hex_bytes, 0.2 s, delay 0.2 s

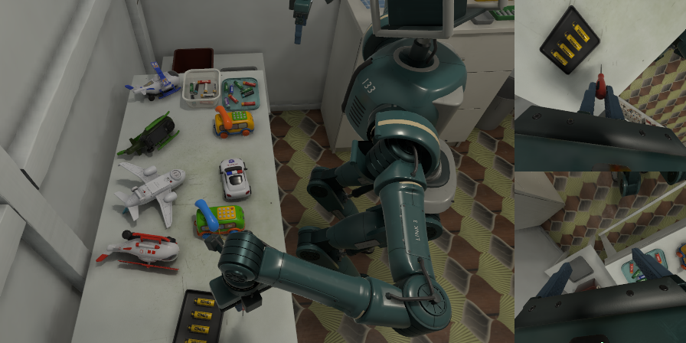R 152 672 1147, 0 100 0, -24 0 -97, 110. L -24 725 238, -1 100 0, 89 1 46, 17. Base. Camera 1614, 0 79 62, 100 0 0

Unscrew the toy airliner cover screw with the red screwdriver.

800800800800800800000820802854800800800DE3800800800
